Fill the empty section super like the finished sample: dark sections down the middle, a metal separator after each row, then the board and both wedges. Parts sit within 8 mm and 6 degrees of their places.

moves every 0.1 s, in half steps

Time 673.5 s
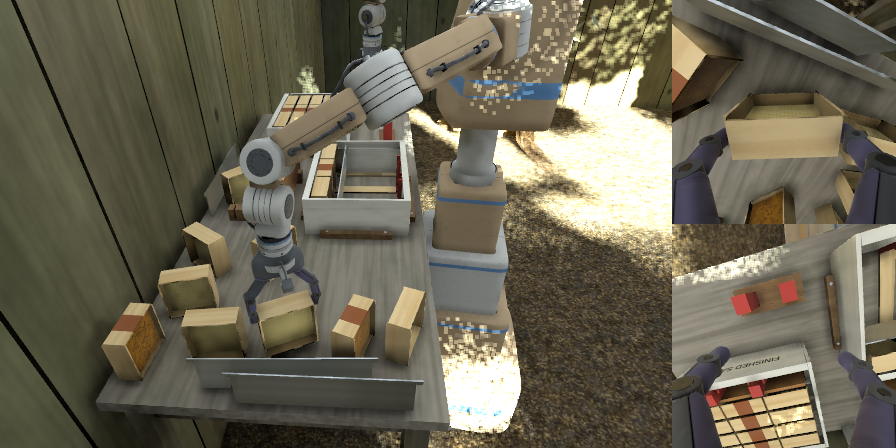C536 R525624613500600500463500407111t500436646i500564646e560533648 L469652392499600500407499463103t500560647i500441647e516553405

L504392503
L504384503
L507390508499498498500
L512406534499492498500
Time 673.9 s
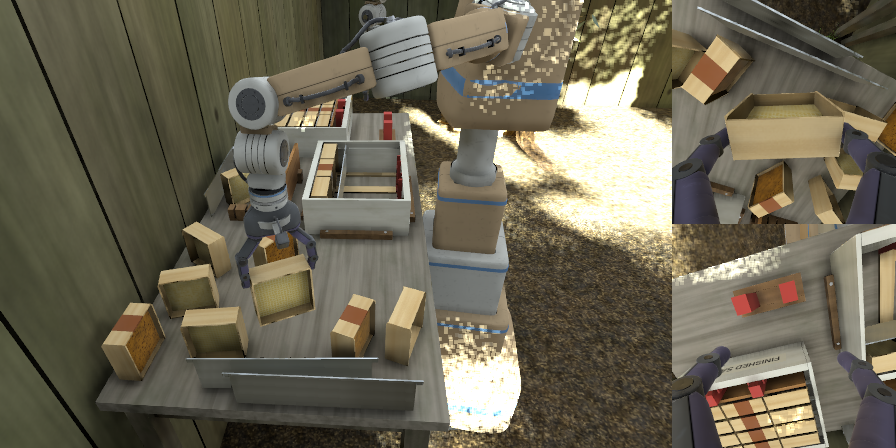C536 R525624613500600500463500407111t500436646i500564646e560533648 L469627393499600500407499462103t500561646i500442647e520541399

L520428566499484498500
L528460589499476498500e509478495
L533484603500472500500e503482501
L533494610500470500500e491482512
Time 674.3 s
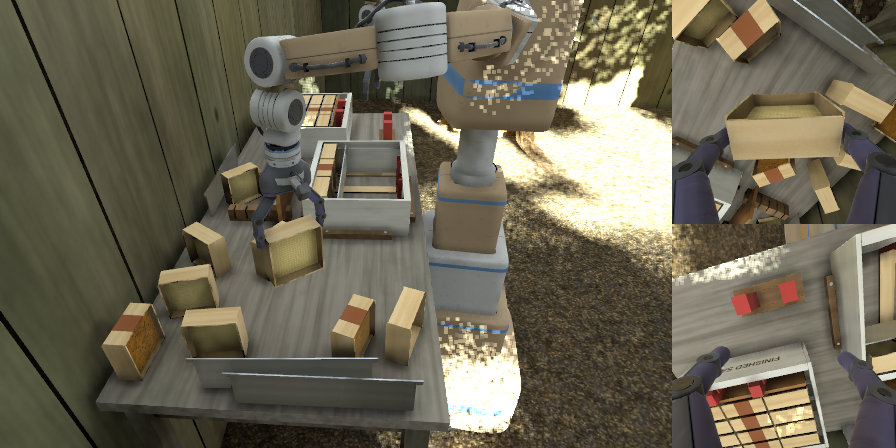C536 R525624613500600500463500407111t500436646i500564646e560533648 L474620412499600498416498446103t500561646i500442647e524536397

L533496610500470500500e478484523
L533498610500470500500e470488532
L533498610500470500500e465488540
L533498610502470499500e461482549
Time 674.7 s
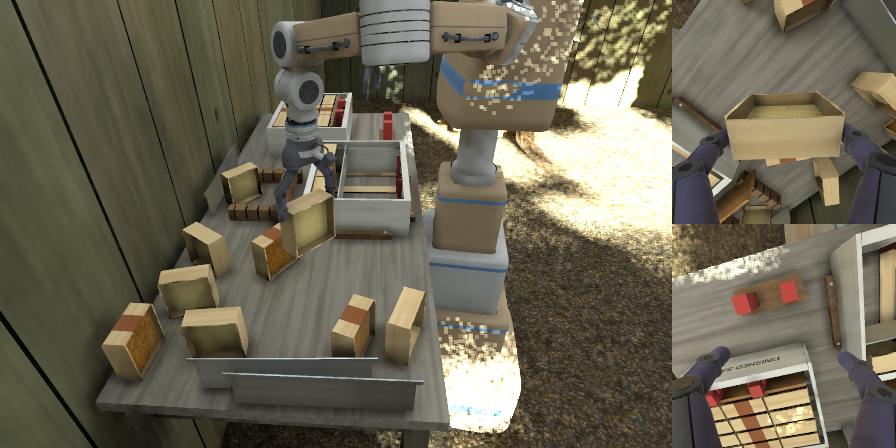C536 R525624613500600500463500407111t500436646i500564646e560533648 L481620435498600497430496429103t500561646i500442647e519533402

L534498612502470499500e456482558
L534498609500472500500e454490566
L533498610500470500500e454490575
L532498608500470500500e458482582
